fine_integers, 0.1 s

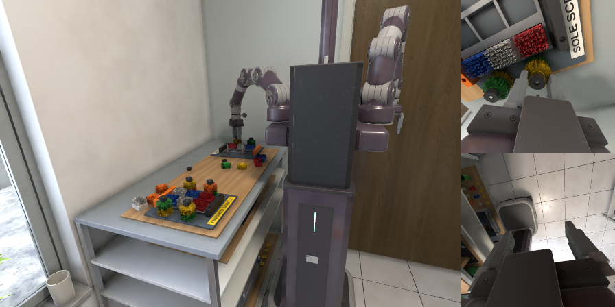R 307 -276 191, 0 0 -100, 0 -100 0, 94. L 432 547 88, 0 -1 -100, 54 84 -1, 37. Base. Camera -1042 -30 494, 87 37 -31, 38 -92 -5
30663,-27638,19108,31414,1,-31,9400,43211,54714,8842,-8810,-30152,90,3743,0,0,0

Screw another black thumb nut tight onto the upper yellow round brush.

30665,-27635,19109,31415,1,-33,9400,43224,54679,8884,-1943,-31342,38,3743,20,-12,-1
